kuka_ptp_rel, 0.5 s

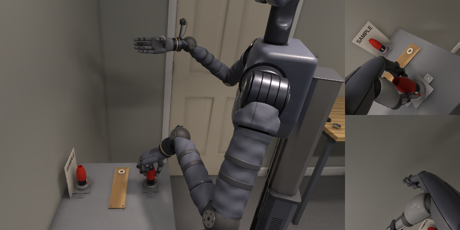R joints 22 49 -6 124 -112 35 -78, 541 -177 517, 27 95 17, 95 -23 -20, 96, tips 15 -12 123, 21 106 124, 4 106 125, -13 107 122, -28 104 102. L joints 6 31 -47 124 -7 -84 59, 397 128 76, 0 1 -100, -100 -9 0, 29, tips 16 -25 124, 24 -70 125, 6 -68 125, -10 -41 57, -22 -41 52. Torso joints 859. Base. Camera 144 831 741, 22 -85 -47, -96 -28 6

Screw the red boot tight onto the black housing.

R: PTP_REL {A1 -0.18, A2 0.09, A3 0.20, A4 0.22, A5 -0.01, A6 0.00, A7 0.11}
L: PTP_REL {A1 18.25, A2 18.40, A3 -11.93, A4 -6.34, A5 48.01, A6 32.65, A7 -52.77}
L: GRIP(13.9)
L: SET_middle({middle_x 0.1, middle_y 0.9, middle_z 0.0})
L: SET_ring({ring_x 0.2, ring_y -2.4, ring_z -2.3})
